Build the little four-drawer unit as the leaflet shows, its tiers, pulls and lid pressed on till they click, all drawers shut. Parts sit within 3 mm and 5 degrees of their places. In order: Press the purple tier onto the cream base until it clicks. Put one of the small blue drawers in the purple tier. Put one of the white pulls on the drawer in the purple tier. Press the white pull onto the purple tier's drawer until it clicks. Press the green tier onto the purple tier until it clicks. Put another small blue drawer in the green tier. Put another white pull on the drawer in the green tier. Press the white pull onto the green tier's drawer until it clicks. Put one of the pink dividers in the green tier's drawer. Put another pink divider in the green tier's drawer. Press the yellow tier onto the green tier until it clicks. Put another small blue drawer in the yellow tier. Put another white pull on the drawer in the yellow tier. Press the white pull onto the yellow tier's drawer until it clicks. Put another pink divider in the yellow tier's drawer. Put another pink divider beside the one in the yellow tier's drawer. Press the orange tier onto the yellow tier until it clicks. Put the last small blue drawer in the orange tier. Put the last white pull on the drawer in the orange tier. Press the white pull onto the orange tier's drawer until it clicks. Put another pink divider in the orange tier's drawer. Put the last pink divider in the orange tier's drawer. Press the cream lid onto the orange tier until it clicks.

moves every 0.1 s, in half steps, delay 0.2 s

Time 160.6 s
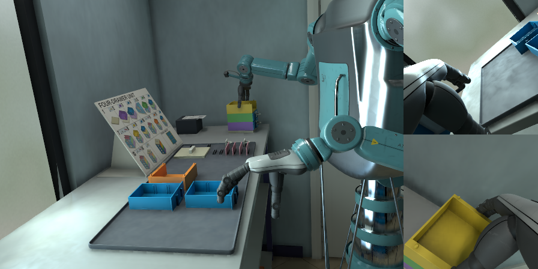C513 R546564650483598502531504595096t517487622i521613620m504612623e611528591 L520576404458591500591542499096t515512623i521394624m504394625e629559378

hold
hold
hold
hold
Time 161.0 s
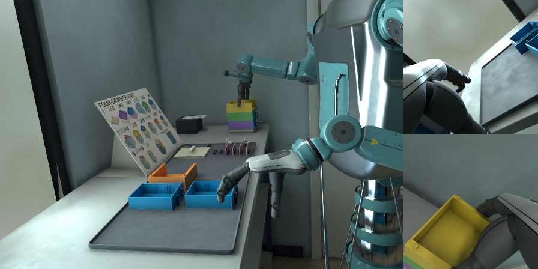C513 R546563650483598503531503595096t517487622i521613620m504612623e610527591 L520576404458591500591542499096t515512623i521394624m504394625e629559378

hold
hold
R500500500
R500504498
R502506498
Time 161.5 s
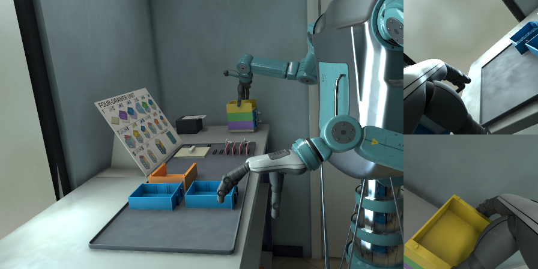C513 R546563650483598503531503595096t517487622i521613620m504612623e610527591 L520576404458591500591542499096t515512623i521394624m504394625e629559378

R500506498t498530503i500476506m501484502
R500504500t499510502i500492503m500495501
Rt500499500i500501500m500501500
Rt501499499i500501499m500501499
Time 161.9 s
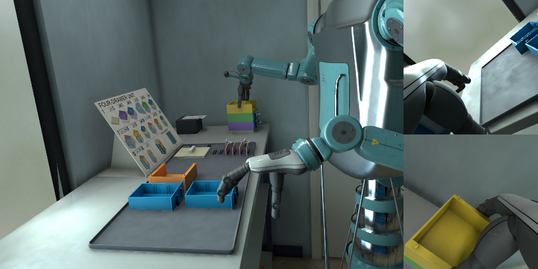C513 R546564650482598503531503595096t516487622i521613620m504613623e611528590 L520576404458591500591542499096t515512623i521394624m504394625e629559378

Rt501498499i500501499m500501499
Rt501499499i500501499m500502498
Rt501495497i500504497m500505496
Rt500493496i500505496m500505495
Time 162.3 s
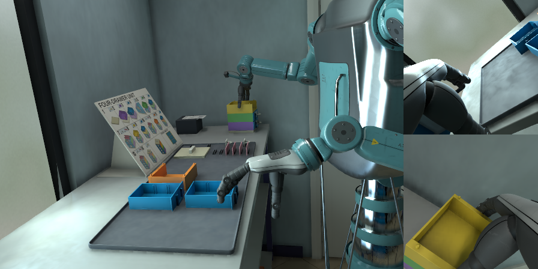C513 R546564650482598502531503595096t516484621i521617618m504615622e610528590 L520576404458591500591542499096t515512623i521394624m504394625e629559378

Rt500493496i501505496m500503497
Rt498496497i501501499m500500499
R500496500i500498502
R500478500i500496503
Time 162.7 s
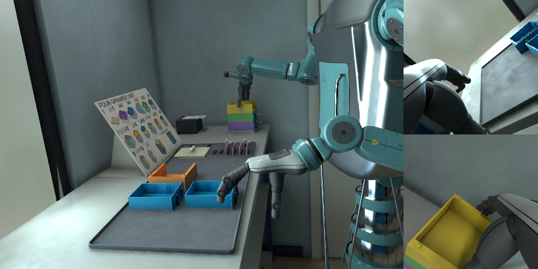C513 R546564650482598503531503595096t517477617i521622614m504620617e610528590 L520576404458591500591542499096t515512623i521394624m504394625e629559378

R500458498t499501501i500498502m500497502
R498450489500498500500t500508505i500493504m500492505
R493452476500494500500t500510507i500489507m500488507e502484509
R482468449500486498500i500487508m500488506
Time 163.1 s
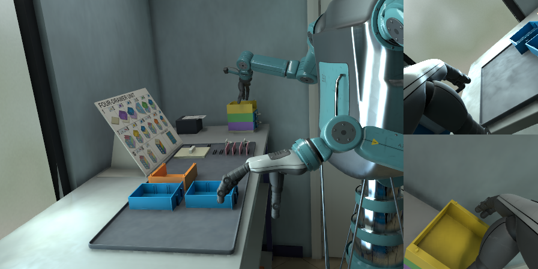C513 R546558650482598503531503595096t515477616i521619616m504618618e610526591 L520576404458591500591542499096t515512623i521394624m504394625e629559378

R472488420500480498500t500506503i500488506m500488503
R468498403500478498500t500508502i500486503m500489501
R465500396502478498500t500512502i500488501m500488500e506510493
R466504394502480500500i500489500m500487500e501506496
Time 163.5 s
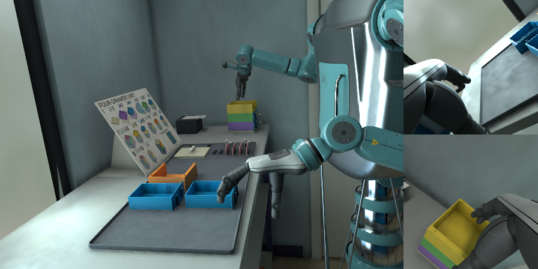C513 R541553637483599502520502598096t515487622i521604625m504603625e612526591 L520576404458591500591542499096t515512623i521394624m504394625e629559378

R466510394503482503500t500505501i500490500m500487501
R463512396503482503500t500504500i500488500m500488500
R461512395505478503500t500508500i500488500m500488500
R463514396505472503500t500511500i500489500m500488500e483498502
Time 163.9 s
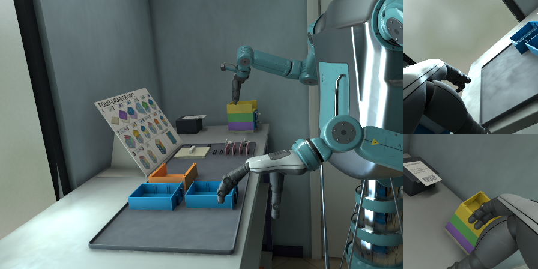C513 R534554615482598503506498600077t515497624i521590626m504588625e612528590 L520576404458591500591542499096t515512623i521394624m504394625e629559378

R463516396505468503500t500511500i500488500m500488500e481496504
R463516396505468505500t500511500i500488500m500488500e472498504
R463516398505470505500t500511500i500488500m500489500
R463518398503472505500t500511500i500494500m500495500
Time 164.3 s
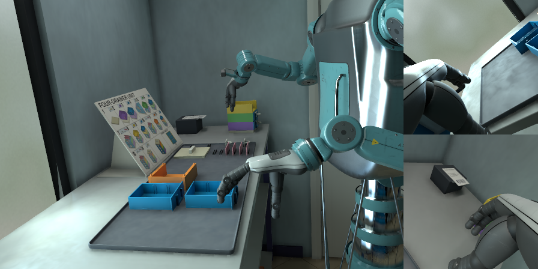C513 R526557593479598504486493599051t515508625i521575626m504573625e608528590 L520576404458591500591542499096t515512623i521394624m504394625e629559378

R463518398503474505500t500511500i500495500m500496500
R463518398502474502500t500511500
R463518398502474502500t500503499i500496499m500497499
R463518398502474502500t501515496i500489497m500494498
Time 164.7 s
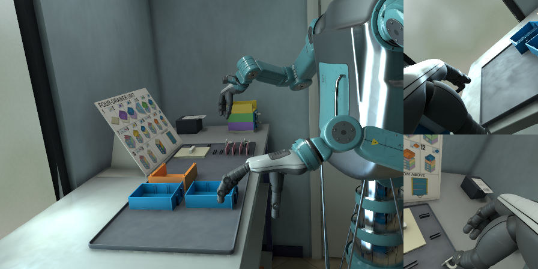C513 R518560571475597503467489594029t515521625i521566626m504565625e598532589 L520576404458591500591542499096t515512623i521394624m504394625e629559378

R463518398500474500500t500504500i501500500m500501500
R463516398500476498500t501509499i500496499m500498500e440536446
R461516397501476496500t501516495i499492497m500496498e441530444
R461516399499476496500t500498500i500502500m500501500e441528440
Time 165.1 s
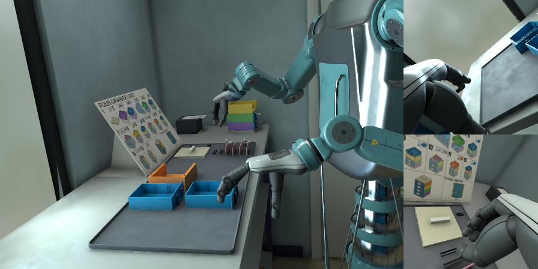C513 R511564549475597499450488586015t516531623i521560624m504562624e586542579 L520576404458591500591542499096t515512623i521394624m504394625e629559378

R463518400499476494500t499494502i500506502m500503501e444524439
R463516398499476494500e444518437
R461514397499474494500
R463516398502474492500
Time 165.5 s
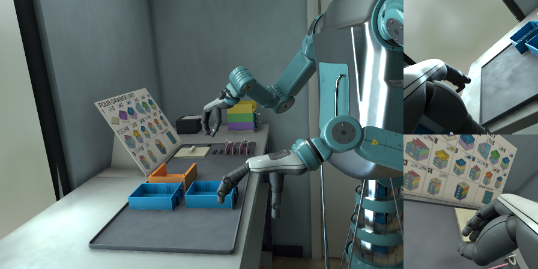C513 R503568527480598496436489576015t515532623i521562625m504563625e573548566 L520576404458591500591542499096t515512623i521394624m504394625e629559378

R463516400502472490500i500501500
R461516397502472490500
R461514397504472491500e451490432
R461514397504472491500e453484432
